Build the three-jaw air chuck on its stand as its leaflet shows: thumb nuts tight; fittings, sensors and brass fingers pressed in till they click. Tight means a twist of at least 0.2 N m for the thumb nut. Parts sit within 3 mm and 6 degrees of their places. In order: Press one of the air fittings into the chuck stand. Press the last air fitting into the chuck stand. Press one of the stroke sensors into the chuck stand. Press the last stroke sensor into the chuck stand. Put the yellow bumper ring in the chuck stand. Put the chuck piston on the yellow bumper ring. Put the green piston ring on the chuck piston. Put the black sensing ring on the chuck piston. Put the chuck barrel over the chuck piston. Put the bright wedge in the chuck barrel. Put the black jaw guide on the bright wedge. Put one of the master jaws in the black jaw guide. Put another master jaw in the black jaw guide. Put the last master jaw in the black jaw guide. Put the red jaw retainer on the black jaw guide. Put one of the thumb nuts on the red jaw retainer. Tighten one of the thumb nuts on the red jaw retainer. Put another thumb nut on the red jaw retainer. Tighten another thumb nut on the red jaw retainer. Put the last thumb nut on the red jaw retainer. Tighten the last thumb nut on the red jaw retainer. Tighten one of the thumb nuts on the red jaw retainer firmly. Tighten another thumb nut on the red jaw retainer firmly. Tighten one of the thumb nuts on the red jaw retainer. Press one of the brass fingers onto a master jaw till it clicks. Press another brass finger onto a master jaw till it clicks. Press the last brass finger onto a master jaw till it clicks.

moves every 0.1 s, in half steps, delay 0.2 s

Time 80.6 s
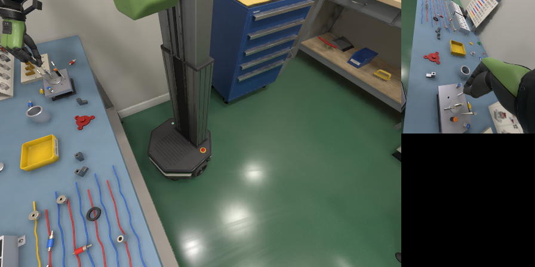C556 R346599401503600504483505402000t515541624i517552626m506544568r490541560e348491466

R486490502507512469500
R485488504507512469500
R485484504509512469500
R485480504511512469500
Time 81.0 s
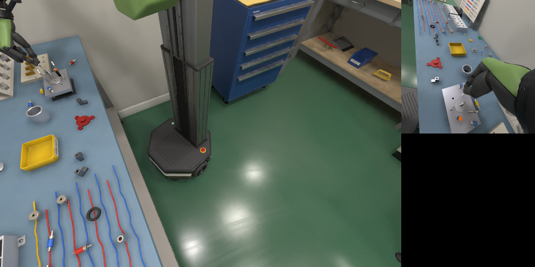C556 R344598401527596507477513404000t515541624i517552626m506544568r490541560e347489461

R485478504513514470500
R485474504512514472500
R485472504514512472500
R487470506514512472500
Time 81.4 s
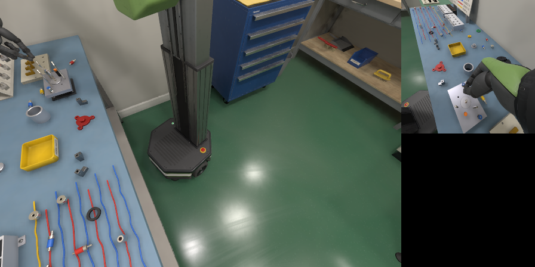C556 R341593402549587511472527408000t515541624i517552626m506544568r490541560e347488457

R487466506516512472500
R487462506516512472500
R487460504518512474500
R487460504520512475500
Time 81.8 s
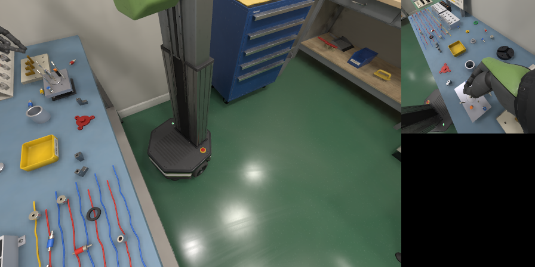C556 R339586404566574515471543414000t515541624i517552626m506544568r490541560e346487452

R489458504522512475500
R489456504522512475500
R489456504519512479500
R491458505519510481500
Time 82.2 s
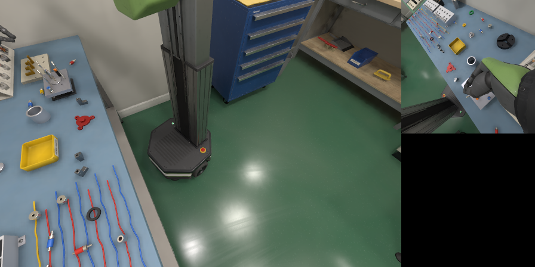C556 R337576405580557517473560425000t515541624i517552626m506544568r490541560e346486447

R493462503517508482500
R496466501516506486500
R496472501514506488500
R496478501512504490500
